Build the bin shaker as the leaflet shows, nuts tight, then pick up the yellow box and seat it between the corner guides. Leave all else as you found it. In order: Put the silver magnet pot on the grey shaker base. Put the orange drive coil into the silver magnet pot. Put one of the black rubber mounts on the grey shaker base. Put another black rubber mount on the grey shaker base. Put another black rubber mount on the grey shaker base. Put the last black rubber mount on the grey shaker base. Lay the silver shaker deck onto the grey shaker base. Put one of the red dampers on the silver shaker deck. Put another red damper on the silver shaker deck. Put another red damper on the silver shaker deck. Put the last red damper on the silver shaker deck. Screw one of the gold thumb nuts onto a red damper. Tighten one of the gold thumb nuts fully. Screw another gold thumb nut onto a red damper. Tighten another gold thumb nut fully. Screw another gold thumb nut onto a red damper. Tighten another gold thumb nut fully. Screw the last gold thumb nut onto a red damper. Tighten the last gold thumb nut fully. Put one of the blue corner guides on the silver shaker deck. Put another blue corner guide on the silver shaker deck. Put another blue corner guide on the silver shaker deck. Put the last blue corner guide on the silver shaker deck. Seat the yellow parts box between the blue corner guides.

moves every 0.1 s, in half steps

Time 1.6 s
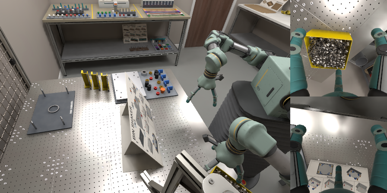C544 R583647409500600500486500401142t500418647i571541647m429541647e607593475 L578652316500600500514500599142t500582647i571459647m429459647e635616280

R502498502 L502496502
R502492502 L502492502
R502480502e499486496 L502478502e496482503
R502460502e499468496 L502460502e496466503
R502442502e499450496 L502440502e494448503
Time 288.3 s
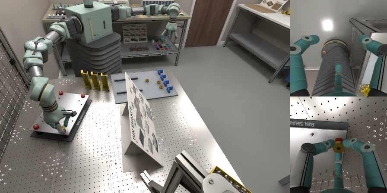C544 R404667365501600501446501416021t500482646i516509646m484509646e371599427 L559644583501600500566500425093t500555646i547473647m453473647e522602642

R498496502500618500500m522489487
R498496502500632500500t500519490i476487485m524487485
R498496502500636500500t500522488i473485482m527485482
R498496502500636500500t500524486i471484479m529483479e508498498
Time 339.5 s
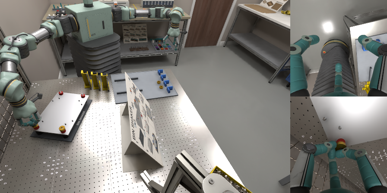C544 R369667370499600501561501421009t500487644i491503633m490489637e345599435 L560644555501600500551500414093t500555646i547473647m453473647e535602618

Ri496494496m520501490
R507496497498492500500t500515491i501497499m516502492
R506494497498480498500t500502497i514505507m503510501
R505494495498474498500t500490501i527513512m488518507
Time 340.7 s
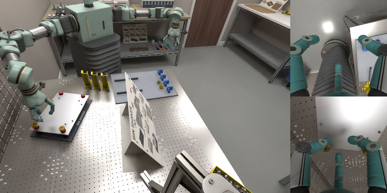C544 R382657379499600499590500457041t500473647i527515647m476515647e340593436 L560644555501600500551500414093t500555646i547473647m453473647e535602618

R605478592500418500500
R605480592500418500500
R603482592500418500500
R603484592502418500500e548476493
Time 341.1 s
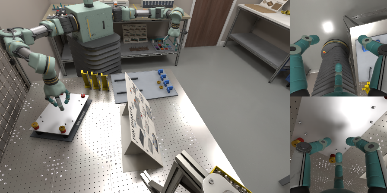C544 R398654391499600498600501497038t500473647i524513647m477514647e343590436 L560644554501600500551500414093t500555646i547473647m453473647e535602618

R603486592502420500500
R606488594502420500500
R606490594500420500500
R606492594500418500500
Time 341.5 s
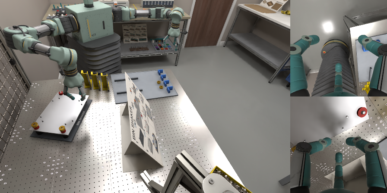C544 R418652408500600498588501547038t500473647i524513647m477514647e352586434 L560644554501600500551500414093t500555646i547473647m453473647e535602618

R603494592500420500500
R603496592502420500500
R603496592502420500500
R605498592502420500500
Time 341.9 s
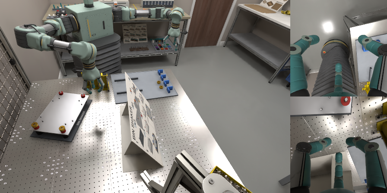C544 R436652423500600499557501582038t500473647i524513647m477514647e366584434 L560644554501600500551500414093t500555646i547473647m453473647e535602618

R605500592500418500500
R605502592500418500500
R603504592500420500500
R603506592502420500500
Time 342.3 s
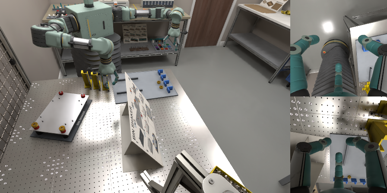C544 R452652436500600499519501598038t500473647i524513647m477514647e384582435 L560644555501600500551500414093t500555646i547473647m453473647e535602618

R603508590502420500500
R603512590500420500500
R601514590500420498500
R601518590500420498500
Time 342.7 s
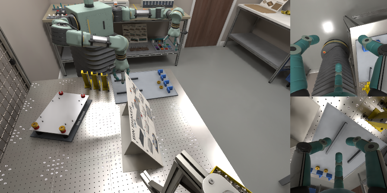C544 R472654452500600499468501595038t500473647i524513647m477514647e403583441 L561644555501600500551500414093t500555646i547473647m453473647e535602618

R601522588500420498500
R601530588500420500500
R598536587500420500500
R593550582500424500500
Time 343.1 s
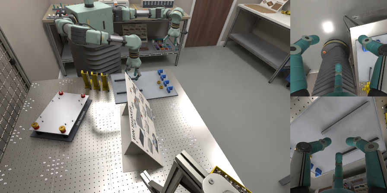C544 R490659467500600499429500570038t500473647i524513647m477514647e422586452 L561644555501600500551500414093t500555646i547473647m453473647e535602618

R583564573500430498500
R562568557500446498500
R537564536500464498500
R518544517500482498500
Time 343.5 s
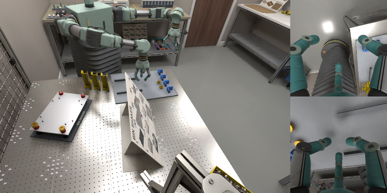C544 R502669476500600499410500544038t500473647i524513647m477514647e435594462 L561644555501600500551500414093t500555646i547473647m453473647e535602618

hold
hold
hold
R496498501500500500500
hold
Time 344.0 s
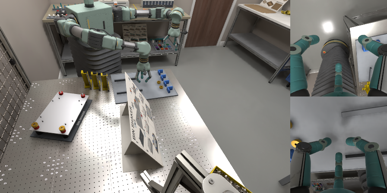C544 R503673477500600499408501539038t500473647i524513647m477514647e436596463 L560644555501600500551500414093t500555646i547473647m453473647e535602618

hold
B500501499
B501506496
B502515491
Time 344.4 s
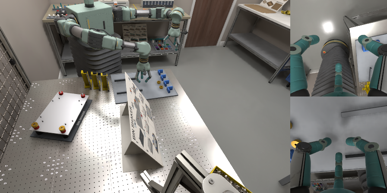C544 R503673477500600500408501540038t500473647i524513647m477514647e436596463 L561644554501600500551500414093t500555646i547473647m453473647e536602618

B503526484
B503536478
B504544473
B506550469
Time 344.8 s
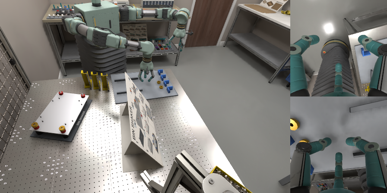C544 R510673480500600499411500546038t500473647i524513647m477514647e441596470 L573644553501600500545500411093t500555646i547473647m453473647e549602619

B507555466
B507559463
B508562462
B508562461
